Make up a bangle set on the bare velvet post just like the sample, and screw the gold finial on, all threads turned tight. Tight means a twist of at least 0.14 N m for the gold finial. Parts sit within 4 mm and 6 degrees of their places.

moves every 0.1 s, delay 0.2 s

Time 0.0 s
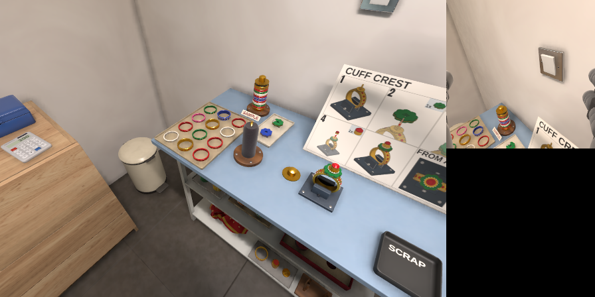C545 R601503363473511596595521524152t500408677i515590678m485590678e691566243

R498498499
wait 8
R496500500t500501500i500499500m500499500
R486507501497500499500t500509500i500491500m500491500
R473515503493500498500t500512500i500488500m500488500
R461522506490500497500t500511499i500489499m500489499
R455525507489500496500t500508499i500490499m500490499
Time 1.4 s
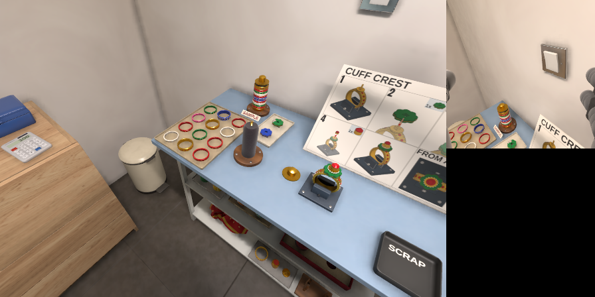C545 R598506364473514595595521524147t500414677i515584679m485584679e691566245

R456525505488500496500t500506500i500489500m500489500
R461523504489500496500t500506500i500488500m500488500e486473542
R463521504490500496500t500506500i500488500m500488500
R463521504490500496500t500507500i500488500m500488500e490457518
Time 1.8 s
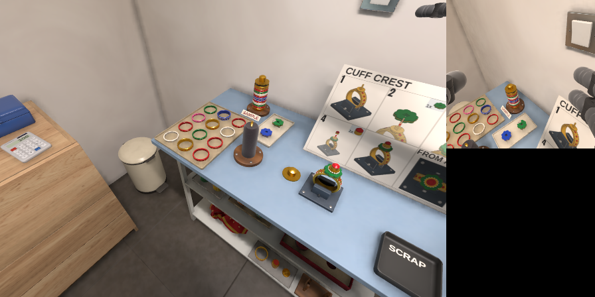C545 R580517366473530592596520521122t500425677i515570678m485570678e686556266

R462521505490500497500t500508500i500488500m500488500e490451512
R460522504489500497500t500509500i500488500m500488500e487449514
R457525505488500496500t500509500i500488497m500488497e481450522
R456526506488500496500t500509500i500488492m500488492e475452526
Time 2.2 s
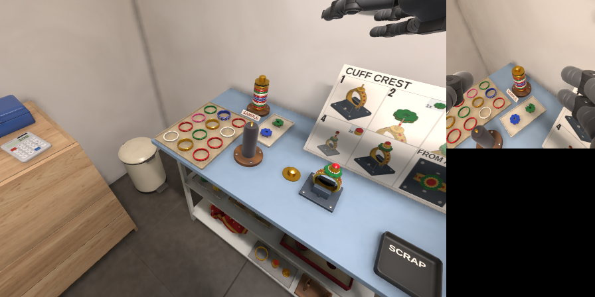C545 R565528369476543587597518518098t500434677i515555678m485555678e680539277

R453527507488500496500t500509500i500491492m500491492e471449526
R452528507487499496500t500510500i500495493m500495493e467444522
R452528506487499496500t500510497i500498496m500498496e463442519
R452528506487500496500t500512490e459442518
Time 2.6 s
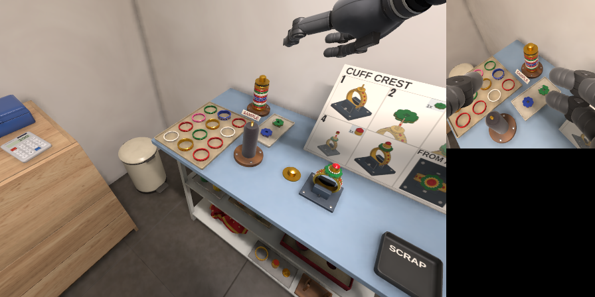C545 R546540372479559578598516515073t500445677i515540670m485540670e669515289

R452528506487500496500t500507496i500498498m500498498e453444518
R451528506487499496500t500510502i500492498m500492498e449446516
R452528506487499496500t500501497i500501500m500501500e446452517
R452528507488499497500t500504497i500498500m500498500e446472527
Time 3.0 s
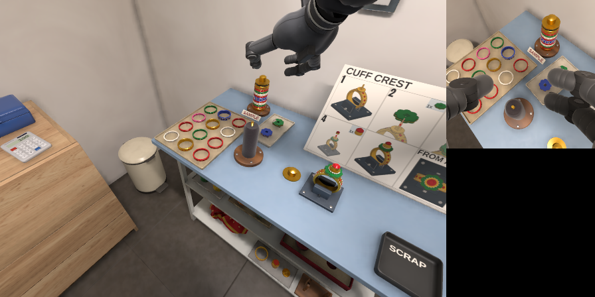C545 R527554375483574566599512512058t500458671i515538667m485538667e649489299

R452529507488499497500t500508494i500496499m500496499e448492536
R452530507487499497500t500499497i500502500m500502500
R451529507487500497500t500496497e443495532
R451529507488500496500i500505501m500505501e439490526
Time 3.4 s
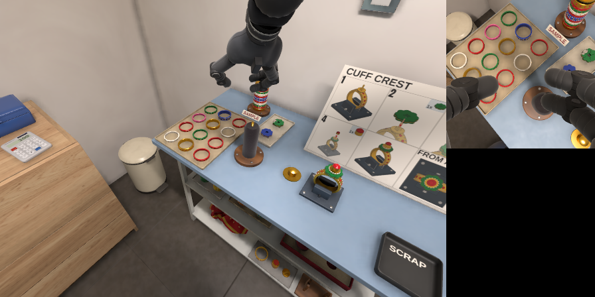C545 R508567378487585551599509511046t500465667i515534666m485534666e625474311

R451528507489499496500e441499528
R451529507488499497500e445512531
R453530508488500497500
R455533507488500496500
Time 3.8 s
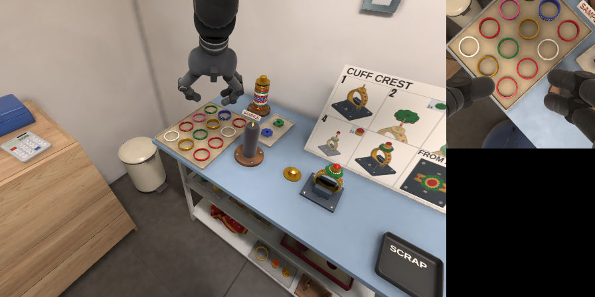C545 R488580381492594534599505510056t500460665i515538667m485538667e599472324

R458537506488500496500
R468543505487500497500
R480548504487500497500
R490546502489500498500
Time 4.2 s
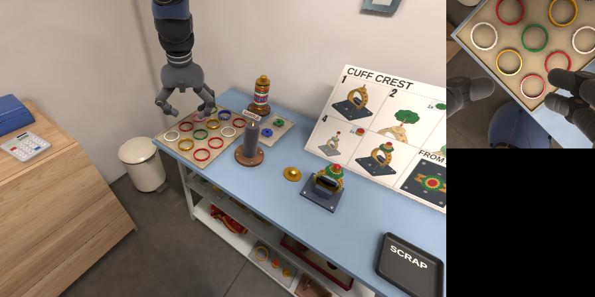C545 R470596383498599516600501509056t500460665i515539667m485539667e575481336

R495537500492500499500
R499522500496500499500
R500508499
hold
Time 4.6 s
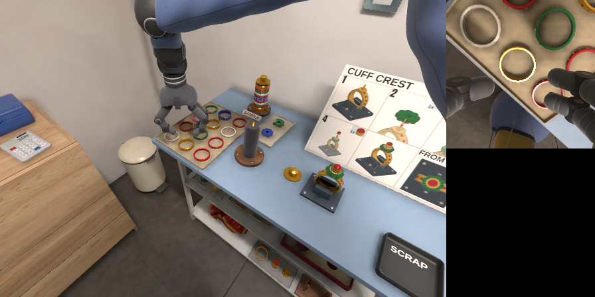C545 R466614384501600500600499509056t500460665i515539667m485539667e564495344

hold
hold
hold
hold
R499498499
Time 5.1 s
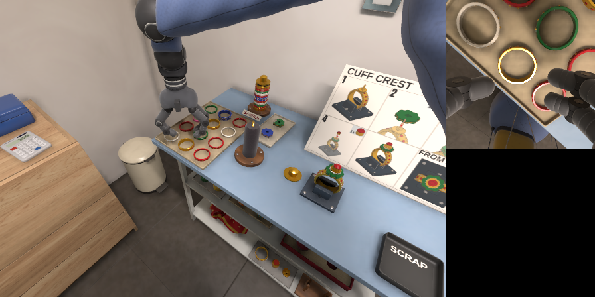C545 R466615384501600500600499509056t500460665i515539667m485539667e563496345

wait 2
R499500499
R498508502
R496517504
R495521504
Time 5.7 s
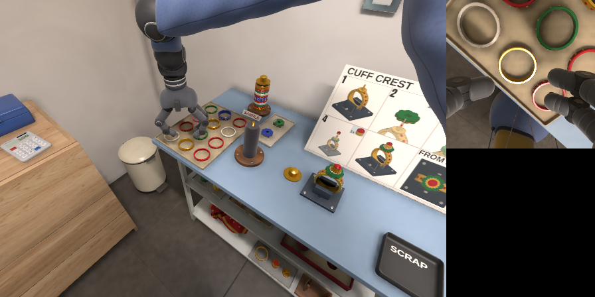C545 R466615384501600500600499509056t500460665i515539667m485539667e563496345

R496519503
R498515501
R499512499
R500511499
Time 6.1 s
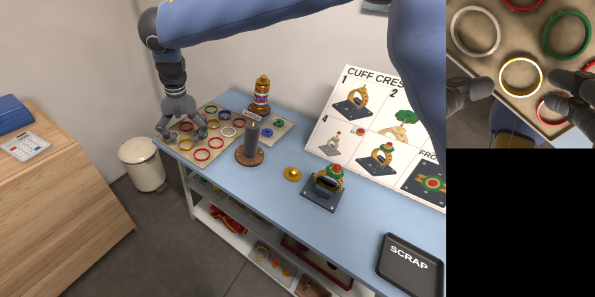C545 R465623386501600500600499509056t500460665i515539667m485539667e560501348

R500510499
hold
R499501499
hold
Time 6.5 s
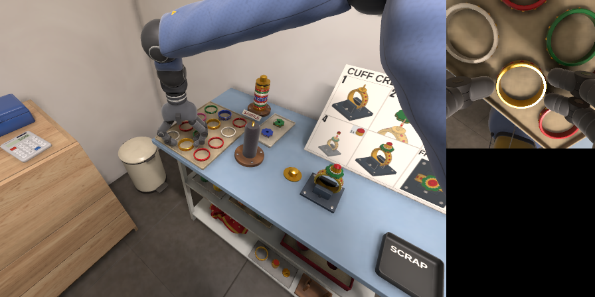C545 R465629386501600500600499509056t500460665i515539667m485539667e560505349

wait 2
R500501500
R500502500
hold
R500501499
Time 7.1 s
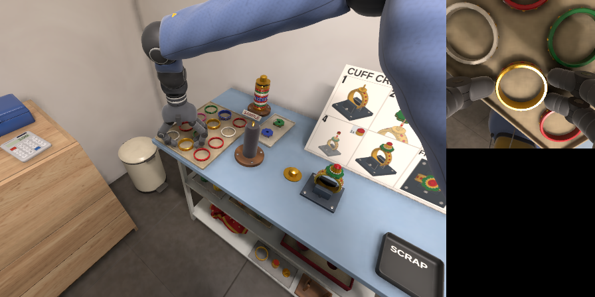C545 R465629386501600500600499509056t500460665i515539667m485539667e560505349

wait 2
R500500499
R500499499t500503497i500496494m500496494
Rt500506494i500495493m500495493
Rt500505495m500498497
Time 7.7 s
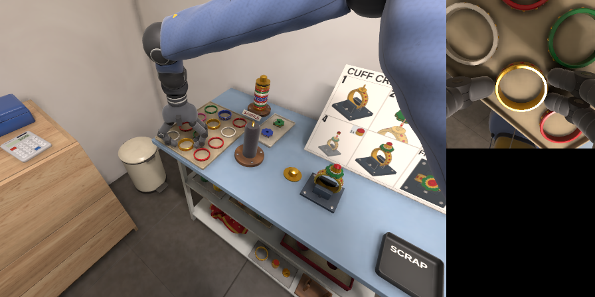C545 R464629386500600500600500509056t500460665i515539667m485539667e560506349

Rt500503500i500499501m500498501
Rt500510500i500493501m500491500
Rt500517496i500487498m500484496
Rt500520493i500485495m500483494
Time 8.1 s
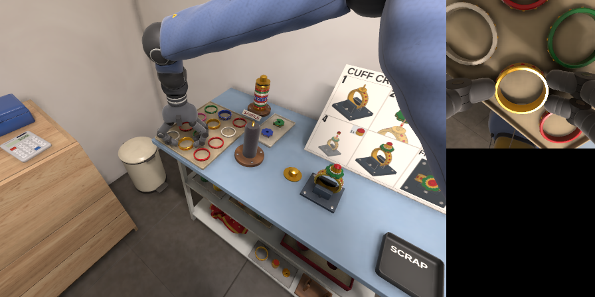C545 R465630386501600500600499509052t500462661i515536661m485538663e560505349

R499498499t500519492i500485494m500483493
R499497499t500519491
R500496499
R500494500
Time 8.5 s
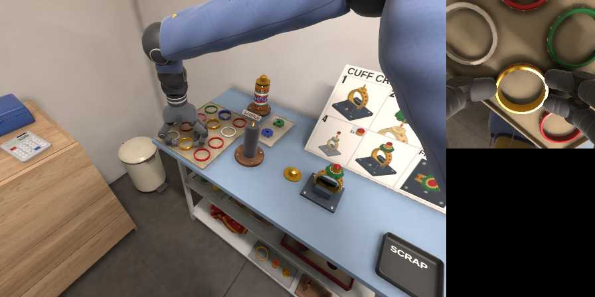C545 R465629386501600500600499509049t500464663i515534662m485536663e560505349

R500485499
R502474499
R514467496
R526465493500499500500t500517494i500488495e526476488
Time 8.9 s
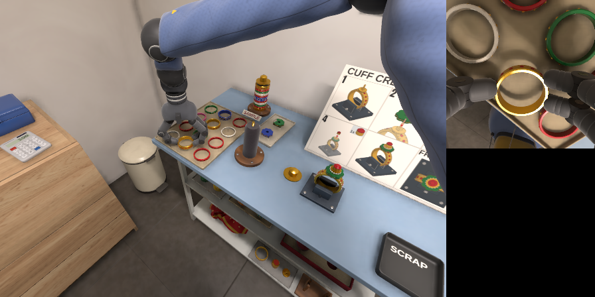C545 R465626386501600500600499509048t500464661i515533662m485537663e560503348

R534466492499498500500e533475486
R538467492499498500500
R539468492e533470480
R538468491500499499500t500516495i500490497m500484495e528462474
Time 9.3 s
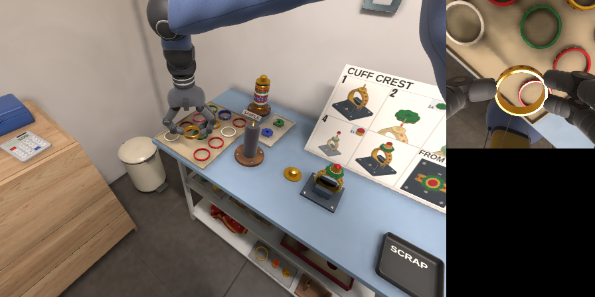C545 R474612384501600501599499510048t500464661i515532661m485536662e570493343

R537466491500498499500t500515496i500491497m500486495e529467474
R537467491499498500500t500513496i500492497m500487495e533477477
R540470492499498500500t500516495i500490497m500485495
R541473492t500517494m500484494
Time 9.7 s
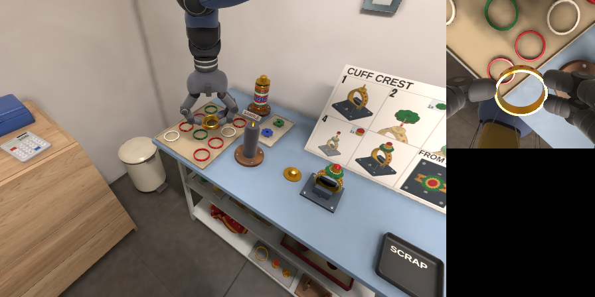C545 R490599380501600501599499512048t500463662i515532662m485536662e584479333

R543481491499499499500t500515495i500491497m500486495
R543490490499498499500t500516494m500485494
R536497491
R526500494
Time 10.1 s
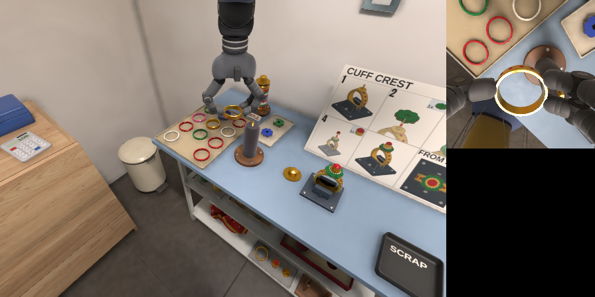C545 R508588377500600501599500515048t500463662i515532662m485536662e600472323

R513500497
hold
hold
hold
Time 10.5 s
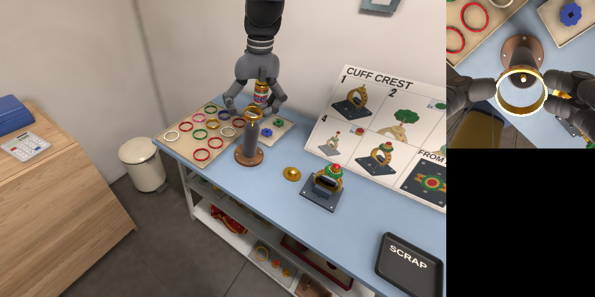C545 R520588374500600500599500516048t500463662i515532662m485536662e610472318

hold
hold
R500508500
R500517500e502509506
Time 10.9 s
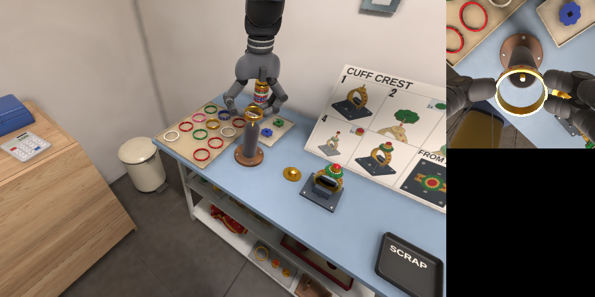C545 R520588374501600500599499516048t500463662i515532662m485536662e610472318

R500521501501500500500
R500519500
R499518499
R499517499
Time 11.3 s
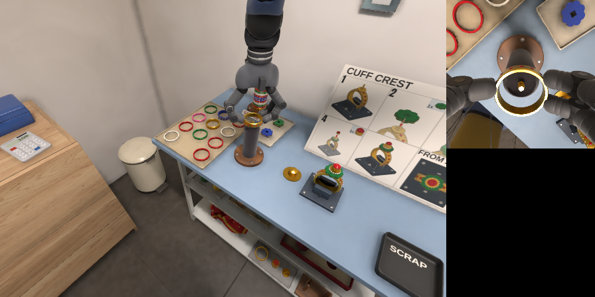C545 R521595375501600501599499516048t500463662i515532662m485536662e610475320

R499520499
R499524500
R499533500
R499541499t500513496i500493498m500488497e501524515
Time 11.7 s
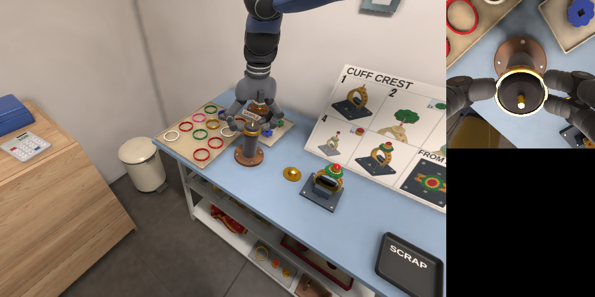C545 R521604375501600501599499516048t500463662i515532662m485536662e611480323

R499538499t500504499i500497499m500496499e501524514
R499529499t500499500i500501501m500501501e501520511
R499515499t500499503i500502504m500502504e501512506
Rt500497505i500502505m500502505e502503501
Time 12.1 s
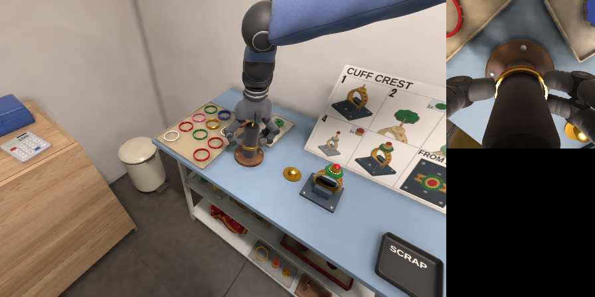C545 R521620375501600500599499516049t500463662i515533662m485537662e611489329

Rt500498505i500502505m500502505
Ri500502504m500502504
Ri500503502m500501502
Ri500503501
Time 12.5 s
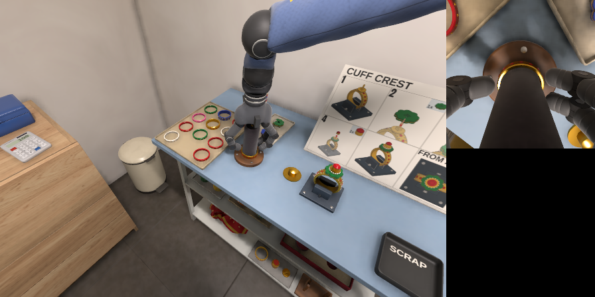C545 R521622375500600501599499516056t500459667i515536667m485540668e611491331

Rt500500499
R499498499t500500498i500501498m500498498
R499486499500499500500t500500498
R498472500
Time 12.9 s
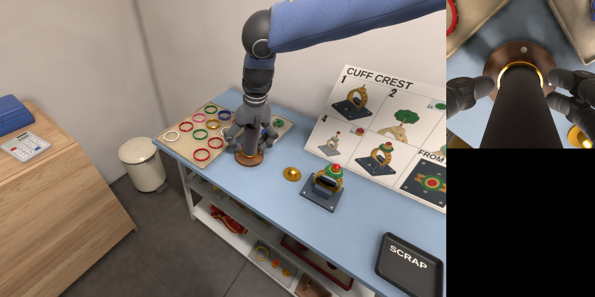C545 R521622375500600501599499516058t500460667i515539669m485541669e611491330

R498457500t500500499
R499449499
R499446499500499500500e500470480
R496448499e496471482
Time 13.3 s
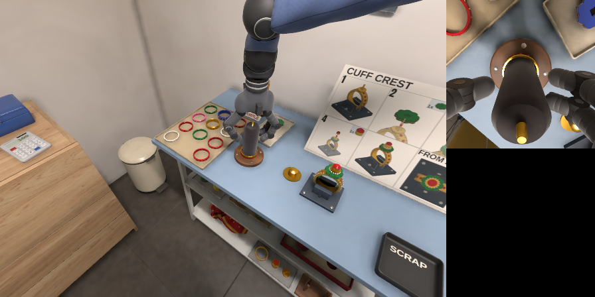C545 R521609375500600501599500517056t500460665i515539667m485539667e611485327

R483457499e486477491
R468470499499499499500
R456489499499498499500
R450504499
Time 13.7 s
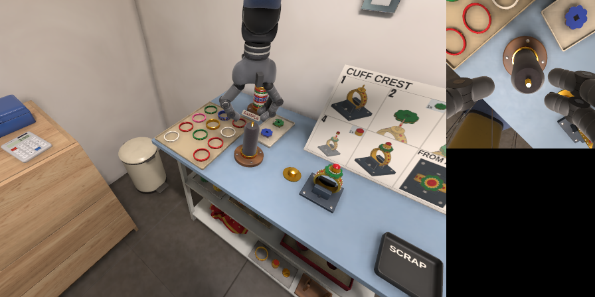C545 R516589375500600501598500518057t500460665i515539667m485539667e609473320

R453520499500498500500
R459531498500498500500
R464538498500498500500
R467540498500498500500e472524523
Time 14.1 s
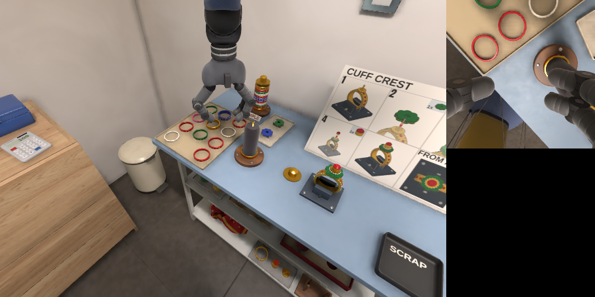C545 R498593375501600500598499521057t500460665i515539667m485539667e594474327

R469542499e474526521
R472542498501498501500e476527520
R480536499
R487525499
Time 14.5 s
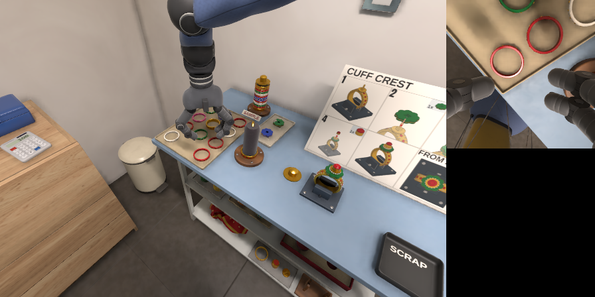C545 R484611374501600500597499523057t500460665i515539667m485539667e580483337

R494514499
R498504499500500500500
R500499499
hold
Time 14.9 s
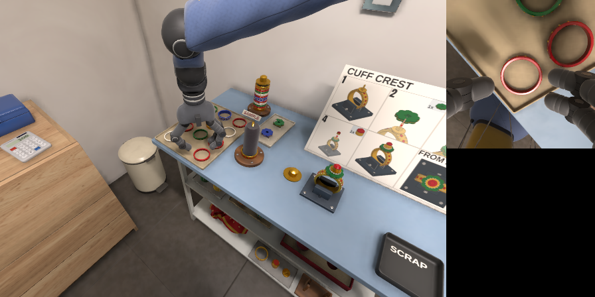C545 R479621374501600500597499524057t500460665i515539667m485539667e574491342

R500500499
R499507500
R499515500
R499517500
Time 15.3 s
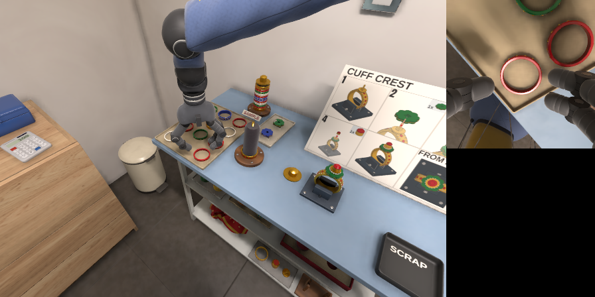C545 R480621374501600500597499524057t500460665i515539667m485539667e574491342

R499515500
R499512499
R499510499
R499505499
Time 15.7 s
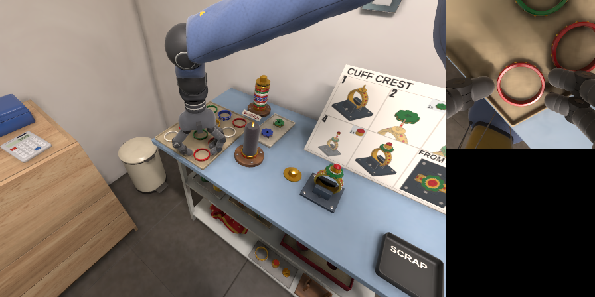C545 R480628374501600500597499524057t500460665i515539667m485539667e574495344

Rt500502498i500496494m500496494
R500502500t500504494i500495493m500495493
Rm500495494
Rt500504499i500499501m500499501
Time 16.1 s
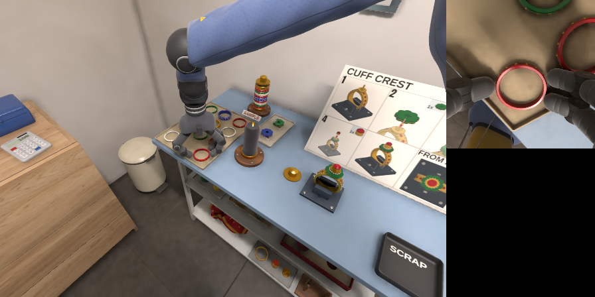C545 R479630374500600500597500524053t500461663i515536663m485536664e574497345

Rt500501504i500500502m500499502
R499498499t500502502i500498499m500497499
R500498499
R500497499
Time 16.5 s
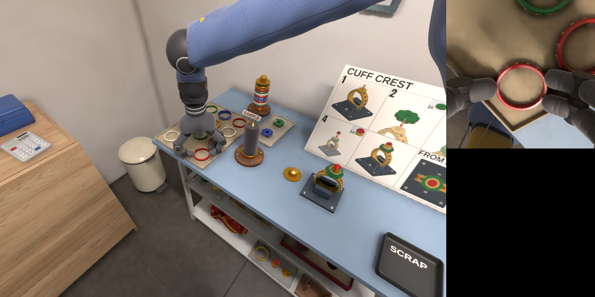C545 R480630374501600500597499524049t500463662i515534662m485535662e574497345

R499494499t500504497i500498499m500496498
R499483499i500497499
R501471499500502500500t500504497
R509460499500507500500i500497499
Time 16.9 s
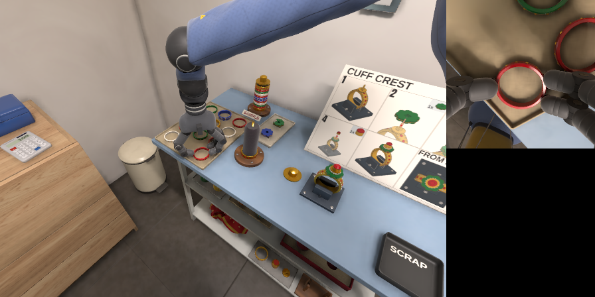C545 R480628374501600500597499524047t500464661i515533660m485534661e574496344

R517454499500513500500t500505497i500496498m500495498
R522452500500518500500t500506497i500495498e524476482
R524452500500519500500
R524454499499519499500t500507497i500495498m500494498
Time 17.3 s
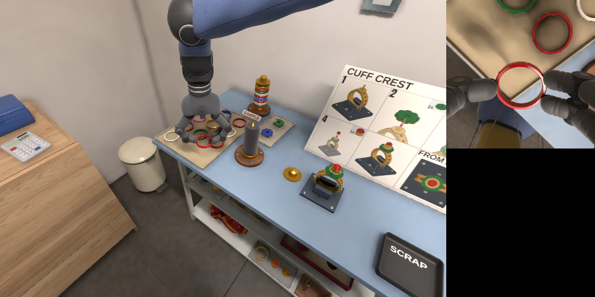C545 R485611374500600500599500511047t500464660i515532660m485534660e580488339

R526458499499519499500t500508497i500494498e523480481
R531468500499519499500e522473475
R538479500499519500500i500493497m500493498e526478476
R545490500500519500500t500509496
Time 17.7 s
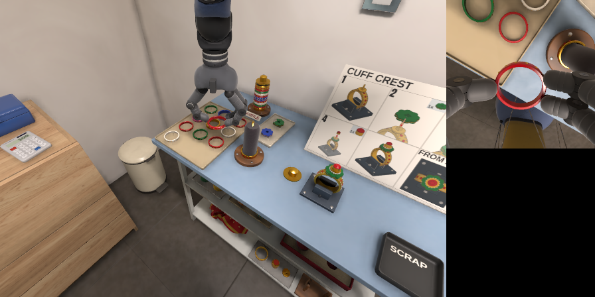C545 R496593374500600500598500482047t500464660i515532660m485534660e591478331

R548499500500518499500t500510496i500492497
R541503500499515499500m500492498
R528501500499511499500
R514499499
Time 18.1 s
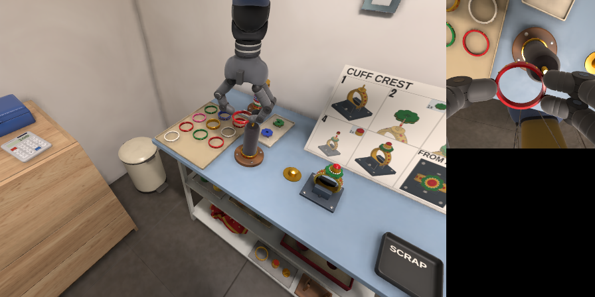C545 R515590374500600500590500456047t500464660i515532660m485534660e605473322

hold
Rm500493498
Rt500509497
hold
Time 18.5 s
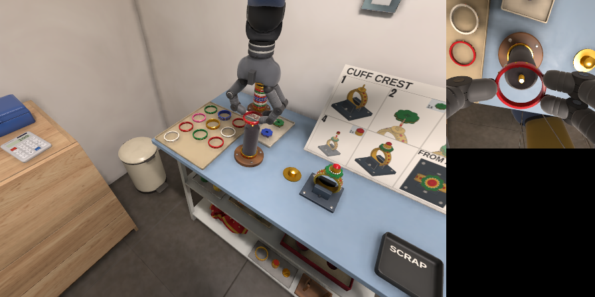C545 R521590374501600499587499450047t500464660i515532660m485533661e611475319

hold
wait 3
R499505499501501503500
R500510499501501506500
R501514499500500505500
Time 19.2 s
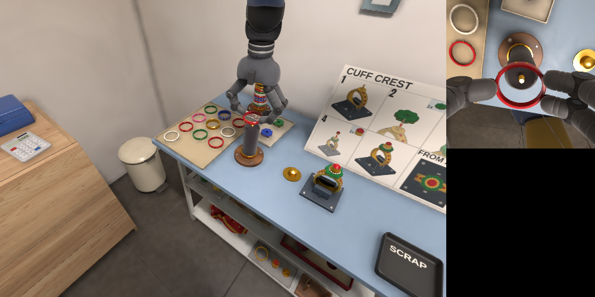C545 R521590374501600499587499450047t500463660i515532660m485533661e611474319

R500515499500500504500
R498516499
R499516499e503510505
R499522499e500512507
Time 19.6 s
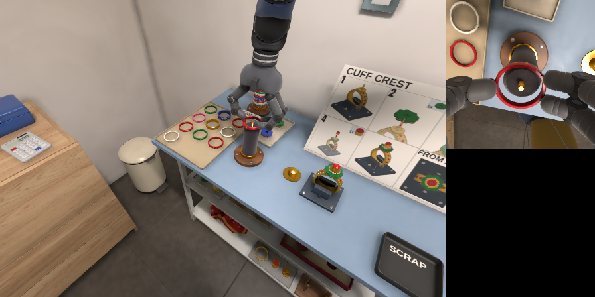C545 R521596374494600500586505450047t500463660i515532660m485533661e617481320

R498530499i500492496m500494498e501518511
R499538500t500510496i500490495m500493498e501524514
R499540500t500508498i500493497m500495499
R499535499t500503499i500497499m500498499
